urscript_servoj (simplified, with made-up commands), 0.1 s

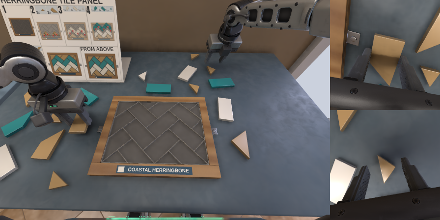R joints 100 22 -124 53 -71 56 22, 655 -216 54, 31 3 -95, 9 -100 0, 55. L joints 84 70 -93 125 83 -84 57, 350 271 37, 0 0 -100, -3 100 0, 47. Torso joints 358. Base. Head 0 53. Camera 114 0 403, 61 0 -80, 0 -100 0
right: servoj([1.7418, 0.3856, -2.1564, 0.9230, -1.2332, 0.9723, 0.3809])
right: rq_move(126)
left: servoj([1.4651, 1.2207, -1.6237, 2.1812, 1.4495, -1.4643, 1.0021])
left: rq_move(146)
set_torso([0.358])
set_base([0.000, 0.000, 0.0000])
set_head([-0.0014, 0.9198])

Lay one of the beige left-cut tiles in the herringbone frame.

left: servoj([1.4977, 1.1687, -1.5915, 2.2268, 1.4916, -1.5161, 0.9274])
left: rq_move(169)
set_base([0.000, 0.000, 0.0002])
